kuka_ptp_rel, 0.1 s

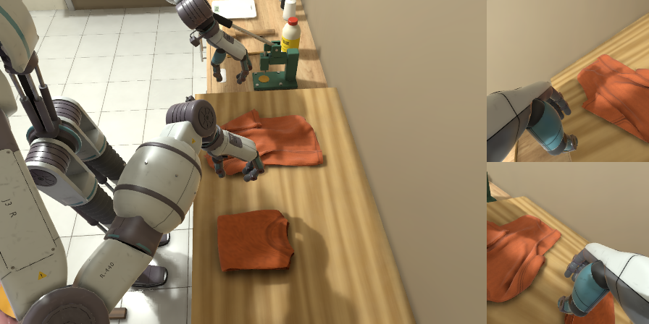R joints 40 56 -62 134 26 -83 68, 452 -162 128, -11 -1 -99, 99 3 -11, 46, tips 21 25 154, 30 91 155, 6 92 155. L joints 63 68 -88 134 29 -69 78, 456 231 130, -10 -1 -99, -99 0 10, 47, tips 21 -25 153, 30 -92 154, 6 -92 155. Torso joints 568. Base. Camera 438 -731 922, 4 60 -80, 100 -7 0

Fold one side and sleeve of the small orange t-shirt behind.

R: PTP_REL {A1 0.36, A2 -0.16, A3 -0.16, A4 -0.36, A5 0.79, A6 1.17, A7 -1.80}
R: GRIP(37.0)
R: SET_middle({middle_x 0.0, middle_y 1.3, middle_z 0.0})
L: PTP_REL {A1 0.01, A2 -0.86, A3 0.09, A4 -0.41, A5 -0.17, A6 -0.68, A7 0.19}
L: GRIP(36.9)
L: SET_middle({middle_x 0.0, middle_y 1.1, middle_z 0.0})
